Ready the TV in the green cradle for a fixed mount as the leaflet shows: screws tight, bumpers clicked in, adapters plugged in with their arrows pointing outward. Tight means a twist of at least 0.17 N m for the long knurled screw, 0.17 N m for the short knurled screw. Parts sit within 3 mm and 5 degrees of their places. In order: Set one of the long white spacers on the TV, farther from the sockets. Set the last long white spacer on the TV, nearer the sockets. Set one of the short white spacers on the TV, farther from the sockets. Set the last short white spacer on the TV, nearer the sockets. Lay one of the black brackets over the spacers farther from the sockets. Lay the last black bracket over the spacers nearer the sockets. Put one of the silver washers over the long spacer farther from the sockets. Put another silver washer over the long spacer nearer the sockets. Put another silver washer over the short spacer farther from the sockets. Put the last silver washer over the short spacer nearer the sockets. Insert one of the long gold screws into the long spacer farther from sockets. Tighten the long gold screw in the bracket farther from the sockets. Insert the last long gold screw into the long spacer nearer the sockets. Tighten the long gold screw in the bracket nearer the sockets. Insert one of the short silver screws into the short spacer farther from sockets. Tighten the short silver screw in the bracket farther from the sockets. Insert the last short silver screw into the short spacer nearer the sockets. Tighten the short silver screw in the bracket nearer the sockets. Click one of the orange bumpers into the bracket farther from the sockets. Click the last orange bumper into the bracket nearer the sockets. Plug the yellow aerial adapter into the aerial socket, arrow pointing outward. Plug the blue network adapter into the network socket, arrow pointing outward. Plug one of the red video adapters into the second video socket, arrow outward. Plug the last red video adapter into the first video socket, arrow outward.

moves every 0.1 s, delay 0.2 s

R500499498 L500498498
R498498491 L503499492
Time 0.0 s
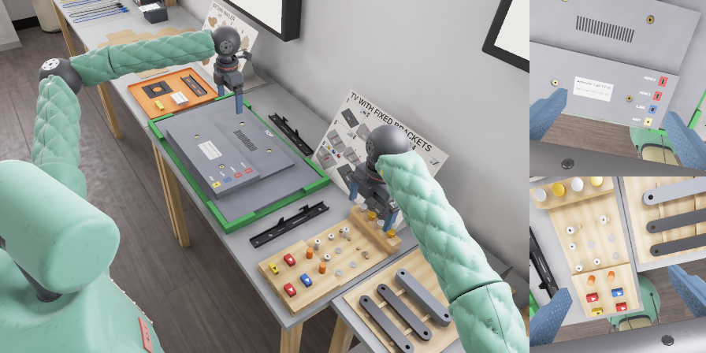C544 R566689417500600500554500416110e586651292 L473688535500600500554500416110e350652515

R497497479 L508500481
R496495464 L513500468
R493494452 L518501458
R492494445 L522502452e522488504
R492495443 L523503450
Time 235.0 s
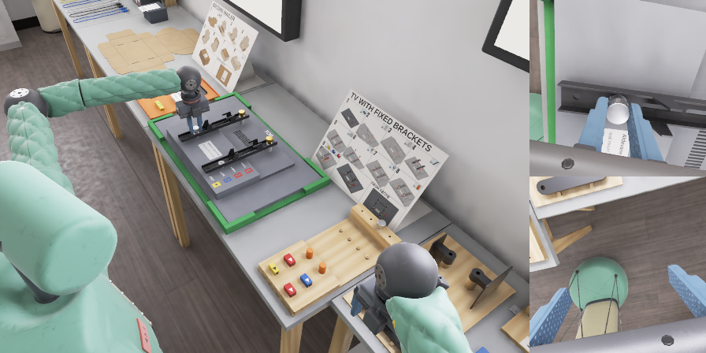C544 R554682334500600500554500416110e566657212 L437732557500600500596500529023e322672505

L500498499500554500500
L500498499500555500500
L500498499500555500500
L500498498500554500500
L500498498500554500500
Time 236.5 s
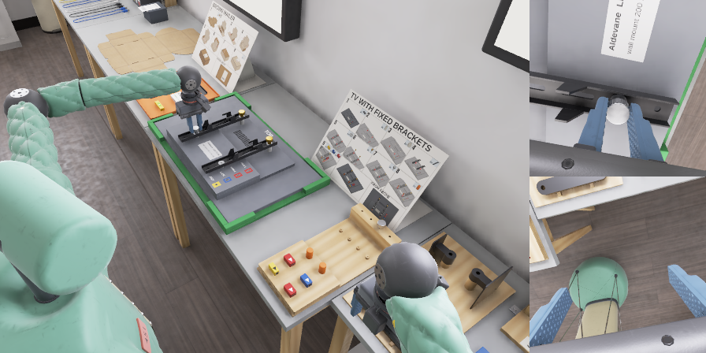C544 R554682334500600500554500416110e566657212 L437732557500600500406500467023e322672505

L500497498500554500500
L500497498500554500500
L500497498500554500500
L500497498500552500510
L500497498500532500508
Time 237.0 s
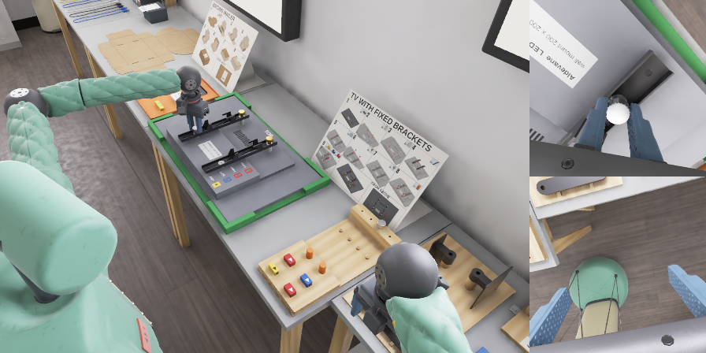C544 R554682334500600500554500416110e566657212 L437732557500600500422500563023e322672505

L500497498500512500500
hold
L499499499500496500500
L499499499500477500500
L500498499500456500500
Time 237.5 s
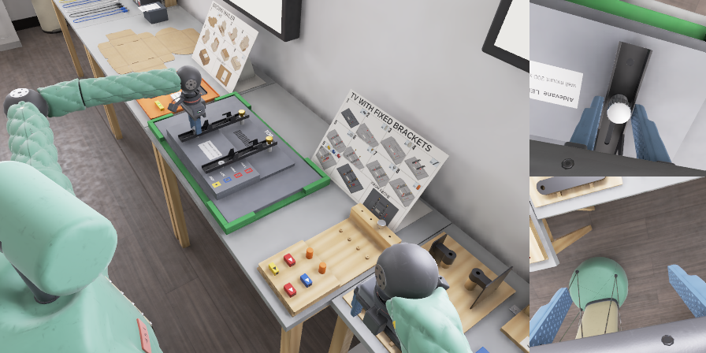C544 R554682334500600500554500416110e566657212 L437732557500600500442500582033e322672505

L500497499500446500500
L500498498500445500500
L500498498500446500500
L500498499500446500500
L499498499500446500500
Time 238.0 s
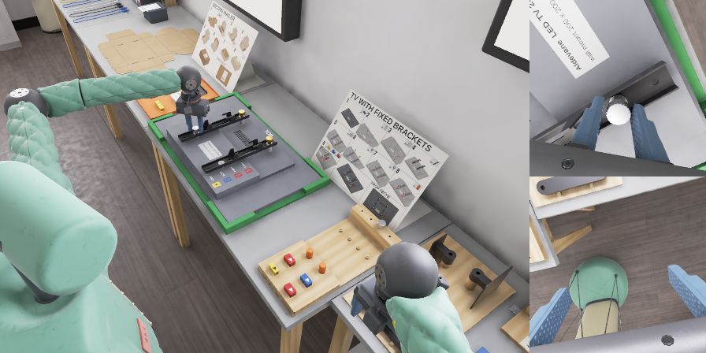C544 R554682334500600500554500416110e566657212 L437732556500600500401500512031e322672505

L499498499500446500500
L499498499500445500500
L500498498500445500500
L500498498500446501500
L500498499500445501500
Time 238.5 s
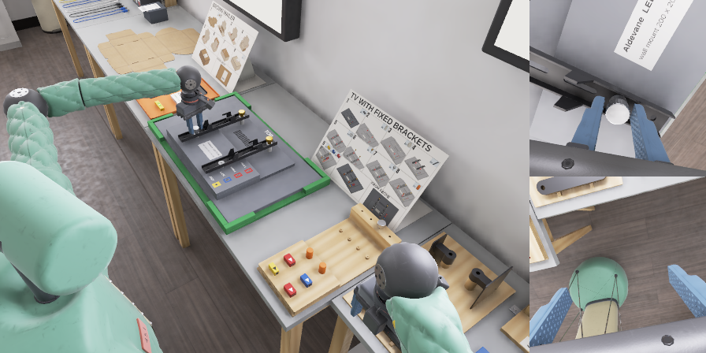C544 R554682334500600500554500416110e566657212 L437732557500600500438500421031e322671505

L500498499500446500500
L499498499501445500500
L499498499501445500500
L500498499500445500500
L500498499500445499500
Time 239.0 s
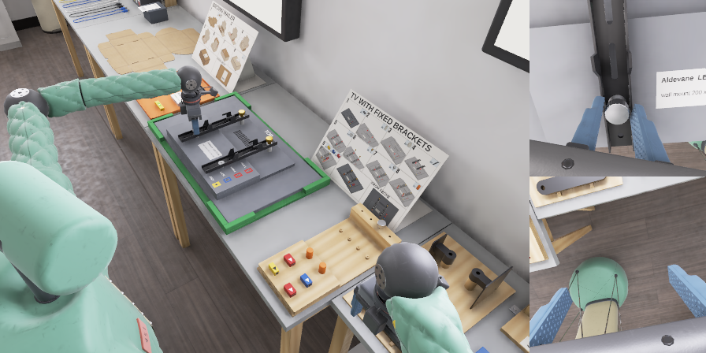C544 R554682334500600500554500416110e566657212 L437732557500600500535500406031e322672505

L500498498500445500500
L499498498500446500500
L499498499500446500500
L499498499500445500500
L500498498500445500500
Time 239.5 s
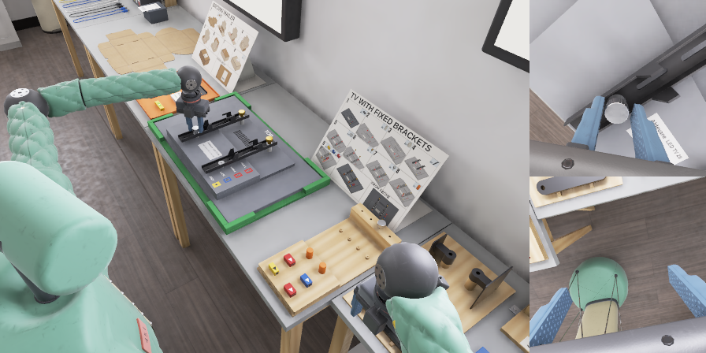C544 R554682334500600500554500416110e566657212 L437732557500600500600500492031e322672505

L500498498500445500500
L500498499501445500500
L500498499501446500500
L500498499500445500500
L499498499500447500500
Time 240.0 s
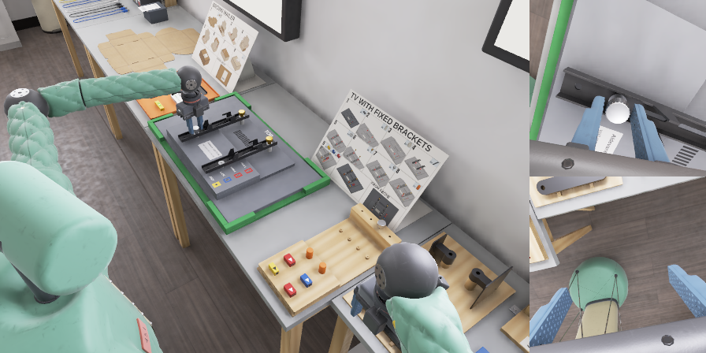C544 R554682334500600500554500416110e566657212 L437732557500600500566500575031e322672505

L499498498500451500500
L499498498500469500500
L500498499501488500500
L500498499
L500498498500500500483
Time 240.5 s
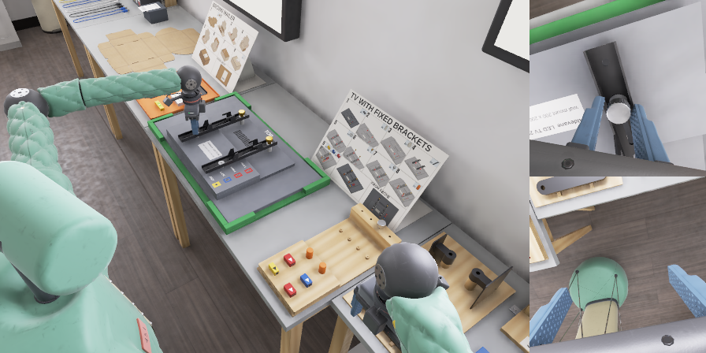C544 R554682334500600500554500416110e566657212 L437732557500600500492500600031e322672505

L499498499
hold
hold
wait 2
L499498498500523500500
L499498498500546500500
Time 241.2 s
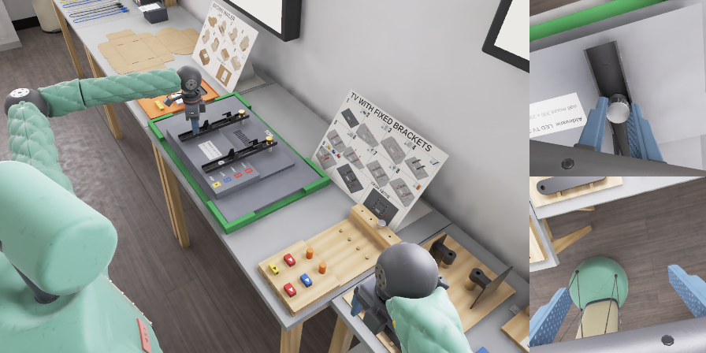C544 R554682334500600500554500416110e566657212 L437732557500600500492500600023e322672505

L499498498500555500500
L499498498500555500500
L500498499500555500500
L500498499500555500500
L500498499500554500500
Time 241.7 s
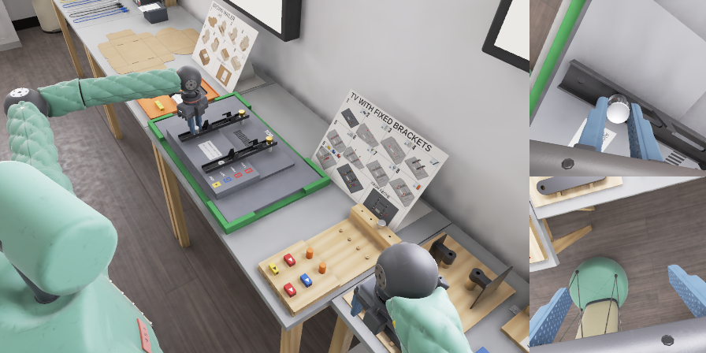C544 R554682334500600500554500416110e566657212 L437732557500600500570500572023e322671505

L500498499500555500500
L500498499500555500500
L500498499500555500500
L500498499500554500500
L500498499500555500500
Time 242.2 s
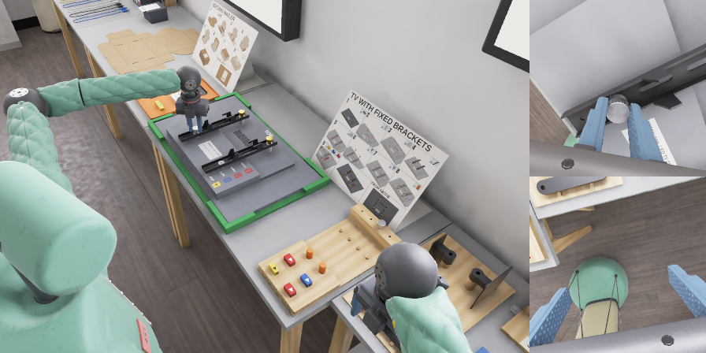C544 R554682334500600500554500416110e567657212 L437732556500600500595500468023e322671505

L500498499500555500500
L501498499500556500500
L501498499500556500500
L501498499500554500500
L501498498500554500500
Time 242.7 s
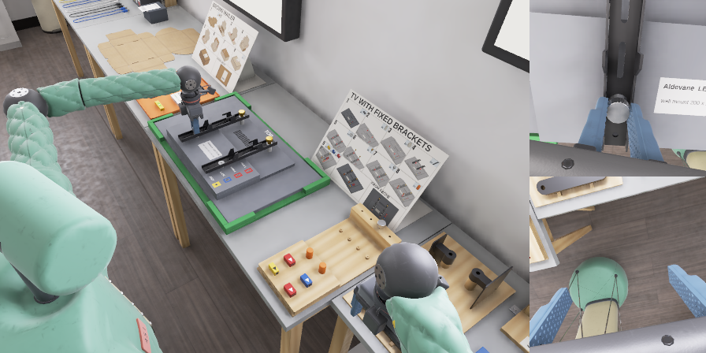C544 R554682334500600500554500416110e566657212 L437732557500600500530500405023e322671505

L501498498500555499500
L501498498500554499500
L501498498500555500500
L501498498500554500500
L501498497500555500500
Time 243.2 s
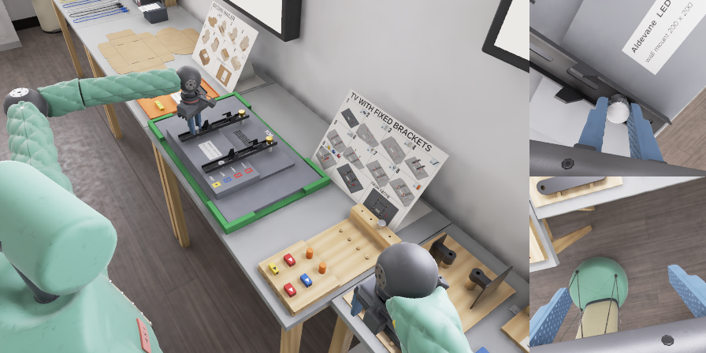C544 R554682334500600500554500416110e566657212 L437732557500600500427500431023e322671505

L501497497499555500500
L501497497499554500500
L500497497500554500500
L500497497500554500500
L500497497499555500500
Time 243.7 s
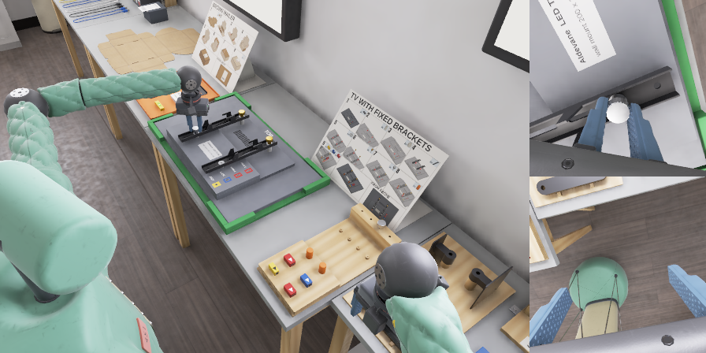C544 R554682334500600500554500416110e566657212 L437732557500600501404500528023e322671505

L500497497499551500510
L500497497500532500508
L500497498500512500500
hold
L499498499499496500500
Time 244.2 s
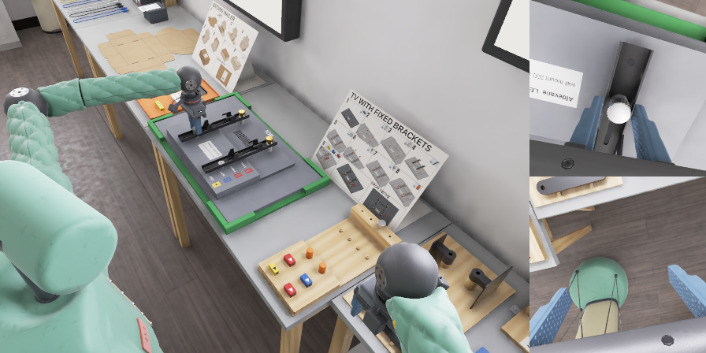C544 R554682334500600500554500416110e566657212 L438732556500600501444499583031e322671505

L499499499500478500500
L500499499500459500500
L500498498500450500500
L500497498500449500500
L499498499501449500500
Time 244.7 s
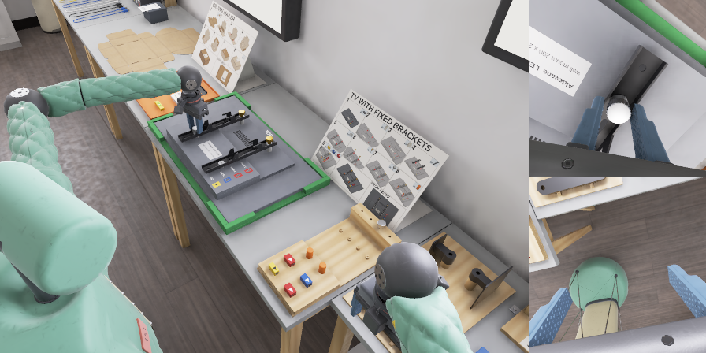C544 R554682334500600500554500416110e567657212 L437732557500600500416500554031e322672505

L499498499500449500500
L499498498500449500500
L500499499500449500500
L500499499500449500500
L499498498500449500500
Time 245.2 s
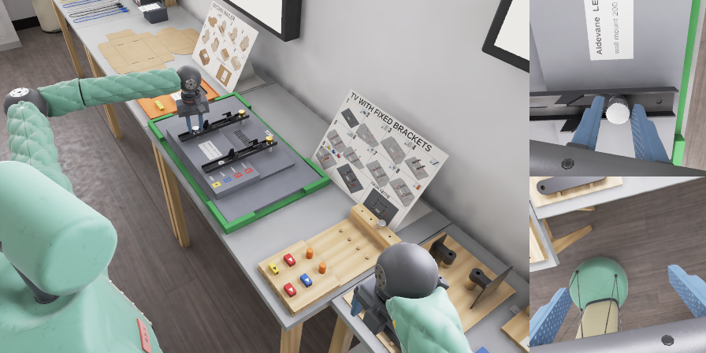C544 R554682334500600500554500416110e566657212 L437732557500600500408500461031e322671505

L499498498500449500500
L499498499500449500500
L500498499500448500500
L500498499500449500500
L499498499500449500500
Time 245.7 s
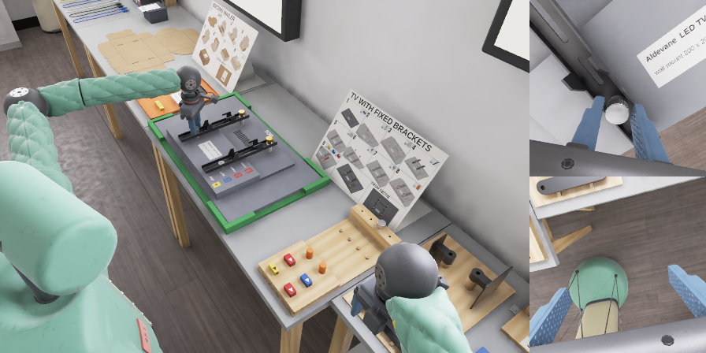C544 R554682334500600500554500416110e566657212 L437732557500600500480500402031e322671505

L499497498500450500500
L500497498500449500500
L500498499500450500500
L499498499500449500500
L499498499500449500500
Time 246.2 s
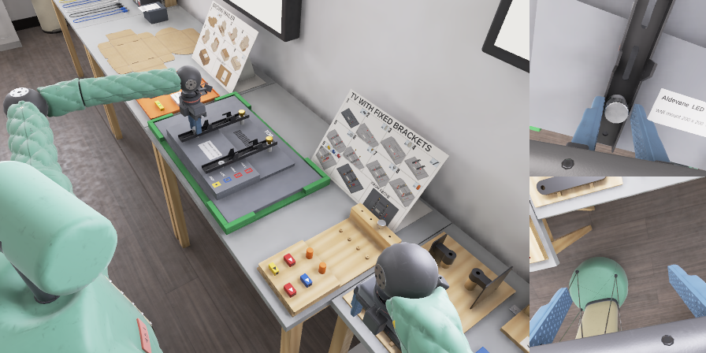C544 R554682334500600500554500416110e566657212 L437732557500600500569500427031e322671505

L499498498500449500500
L500498498500450500500
L500498499500450500500
L499499499500452500500
L499499499500469500500
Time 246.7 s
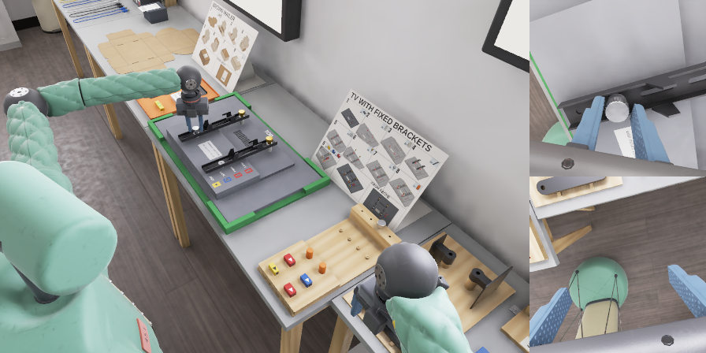C544 R554682334500600500554500416110e566657212 L438731556500600500599500514031e322671505

hold
hold
L500498498500500500483
hold
hold
hold
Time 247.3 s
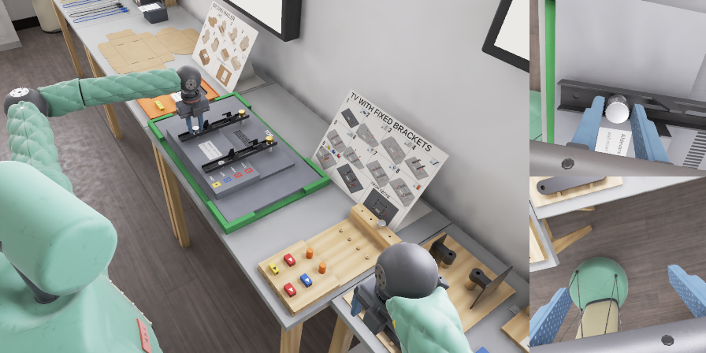C544 R554682334500600500554500416110e566657212 L437732557500600500587500549031e322671505

hold
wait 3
L500498499501519500500
L500498499501537500500
L500498499500544500500
L500498499500544500500
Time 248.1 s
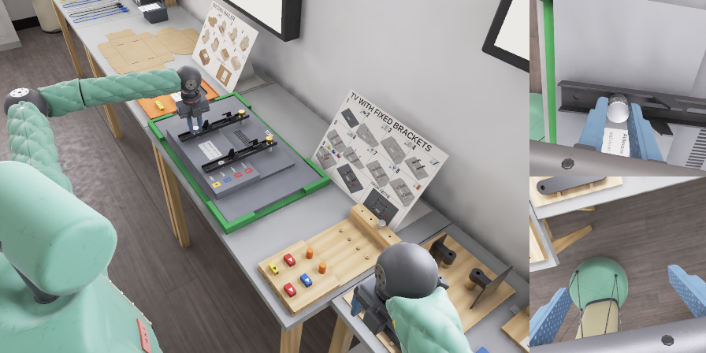C544 R554682334500600500554500416110e567657212 L437732556500600500595500532023e322671505

L500498499500545499500
L500498499500544499500
L500498499500545500500
L501498499500543499500
L501498499500539499500
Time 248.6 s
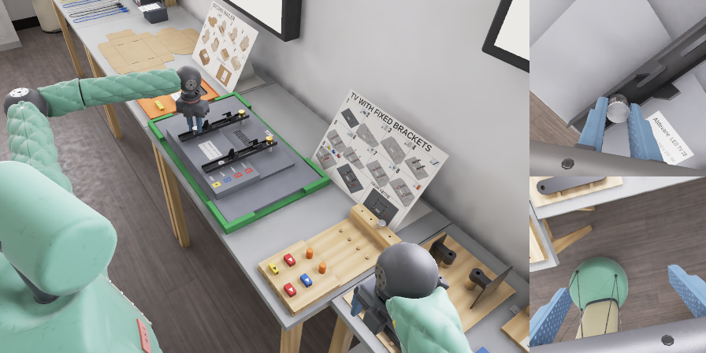C544 R554682334500600500554500416110e567657212 L437732556500600500591500459023e322671505

L501498499500534499500
L501498499500533499500
L501498499500532499500
L501498499500531499500
L501498499500531499500
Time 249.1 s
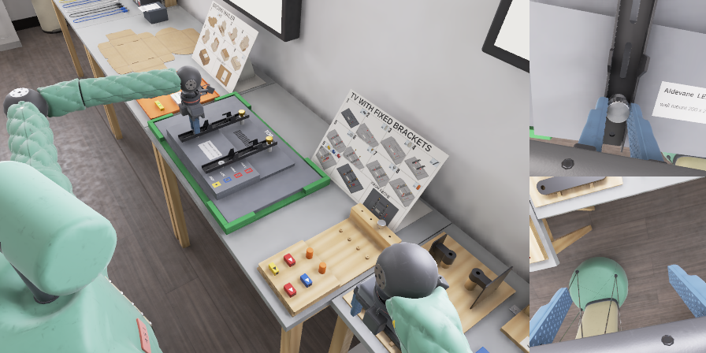C544 R554682334500600500554500416110e567657212 L437732557499600500543500410023e322671505

L501498498500531499500
L501497498500532499500
L501497498500532499500
L501497498500532500500
L501497498499532500500
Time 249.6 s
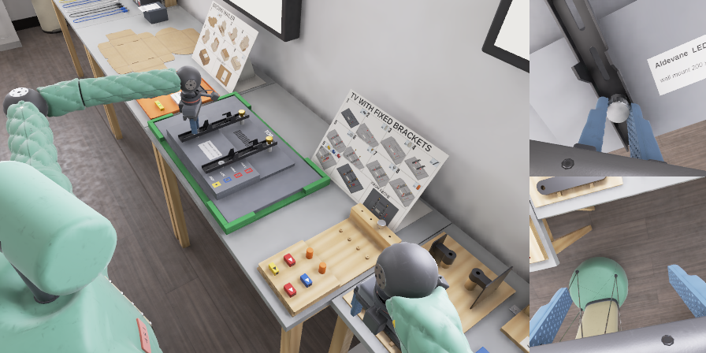C544 R554682334500600500554500416110e566657212 L437732557500600500480500402023e322671505

L501497498499532499500
L501497498499531499500
L501497498500532500500
L501497497500532500500
L501497497499531499500
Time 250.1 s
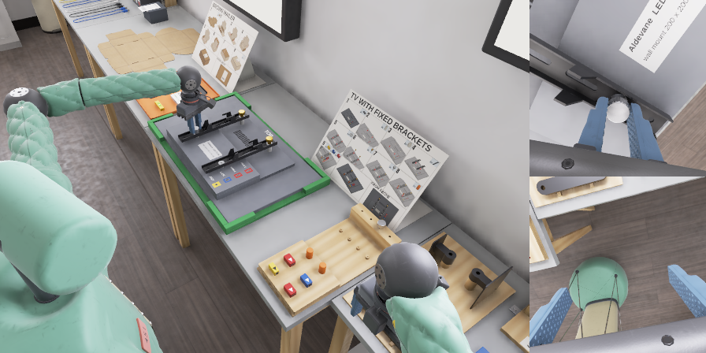C544 R554682334500600500554500416110e566657212 L437732557500600500429500429023e322671505

L501497497499531499500
L501497497500530500500
L501497497500523500500
L501497497499516500500
L500497497499512500500
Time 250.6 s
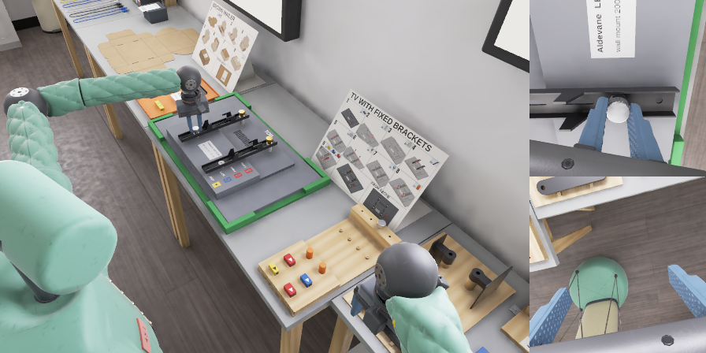C544 R554682334500600500554500416110e566657212 L437732557500600501403500477023e322671505

L500498498501497500500
L500498498501492500500
hold
hold
hold
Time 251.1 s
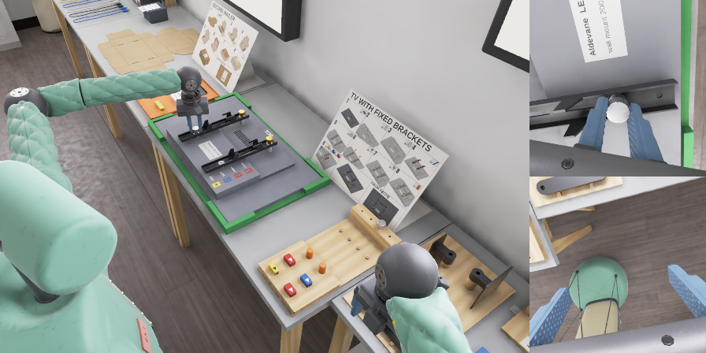C544 R554682334500600500554500416110e566657212 L437732557499600501402499483023e322671505

L500498498499513500500
L500498498499524500500
L500498498500519500500
hold
hold
